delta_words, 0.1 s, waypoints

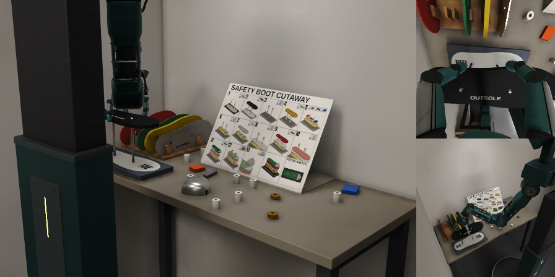R -269 425 1835, 5 100 1, 34 -1 -94, 106, tips 0 -49 154, 45 26 156, -72 41 151. Base. Camera 662, 0 27 96, 100 0 0

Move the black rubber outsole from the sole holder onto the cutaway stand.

R right 1 down 8 near 1 ccw 1 tipleft 1 close 14t500515497i471483493m556468498 B500500500
